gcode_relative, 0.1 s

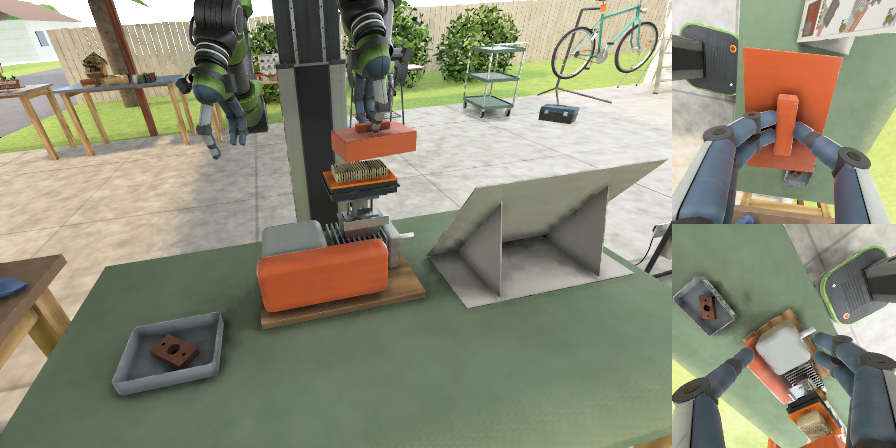R 518 -254 331, 0 0 -100, -90 44 0, 65, tips 0 -42 145, 12 40 146, -12 40 146. L 572 40 358, -1 0 -100, 99 14 -1, 14, tips 0 17 144, 12 -14 146, -12 -14 146. Base. Camera 1223 -143 532, -85 13 -52, 18 98 -6

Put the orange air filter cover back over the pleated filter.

T1 G91 G1 X0.0 Y-0.4 Z-0.1 A0.0 B0.0 C0.0 S65.8
T2 G91 G1 X1.3 Y-4.0 Z-6.6 A0.0 B0.1 C-0.6 S0.0
T2 M100 (middle) 0.0 1.4 -0.6
